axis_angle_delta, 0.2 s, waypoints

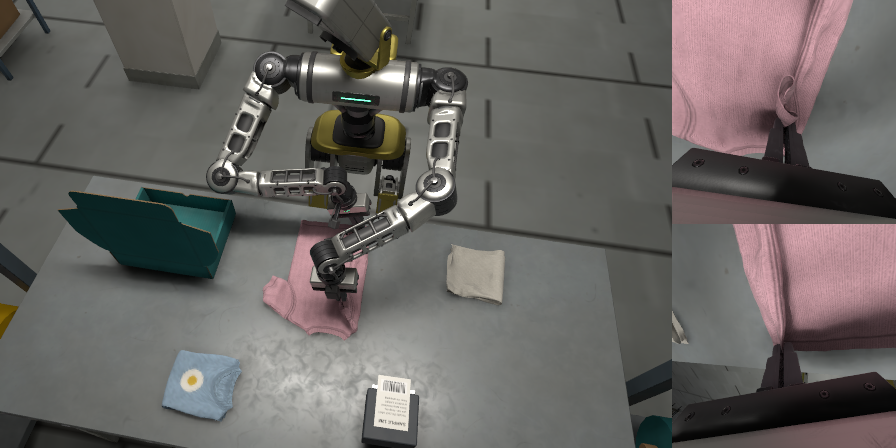R 261 44 40, 0 35 -94, 0 -94 -35, 2. L 500 22 59, 0 18 -98, 0 98 18, 4. Base. Camera 1004 83 1207, -53 -8 -84, -15 99 0

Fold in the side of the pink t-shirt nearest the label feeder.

right position: -0.1 -0.9 -1.1; rotation: 1.00 0.06 -0.01 4.2; gripper: 0.3
left position: 0.0 -1.8 -2.1; rotation: 0.96 0.27 -0.01 0.9; gripper: 0.7
base: 0.0 0.0 0.0
